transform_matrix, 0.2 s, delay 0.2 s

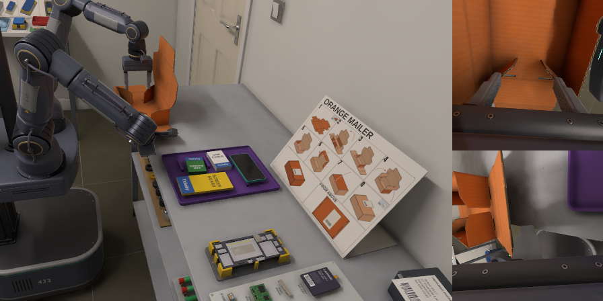R 408 -275 811, 21 70 -68, 4 -70 -71, 0. L 428 82 863, 0 -1 -100, -100 -6 0, 78. Base. Camera 228 -1300 1479, 35 76 -54, 93 -34 12
right matrix: 0.977 0.044 0.210 0.408 -0.120 -0.700 0.704 -0.275 0.178 -0.713 -0.679 0.811; gripper: 0.000
left matrix: 0.063 -0.998 -0.001 0.428 -0.998 -0.063 -0.005 0.082 0.005 0.002 -1.000 0.863; gripper: 0.078
base: 0.000 0.000 0.000

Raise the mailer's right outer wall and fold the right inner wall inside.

right matrix: 0.976 0.043 0.213 0.480 -0.121 -0.704 0.700 -0.272 0.180 -0.709 -0.682 0.807
left matrix: 0.063 -0.998 -0.011 0.428 -0.998 -0.063 -0.001 0.084 0.000 0.011 -1.000 0.855; gripper: 0.079
